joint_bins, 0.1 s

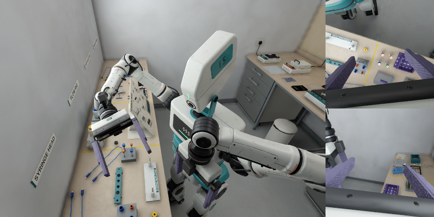R joints 141 31 -124 95 28 36 -66, 465 81 522, 10 97 -20, 95 -15 -26, 128. L joints -12 138 52 109 -35 98 -129, 306 214 409, 0 0 -100, 0 100 0, 128. Torso joints 403. Base. Camera 564 399 985, -45 -63 -63, -82 57 2

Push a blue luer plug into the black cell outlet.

124 134 128 136 150 103 155 255 128 128 128 128 128 128 128 255 128 128 128 128
